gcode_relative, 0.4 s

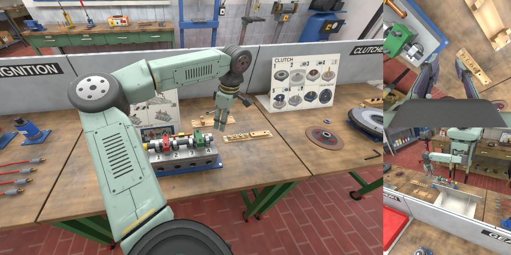R 648 -211 147, -1 1 -100, 72 -69 -1, 37. Base. Head -10 44. Camera 237 -14 545, 71 -12 -69, -17 -98 0

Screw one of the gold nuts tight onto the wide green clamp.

G91 G1 X22.7 Y-57.5 Z-59.0 A-0.3 B0.1 C28.4 S36.7
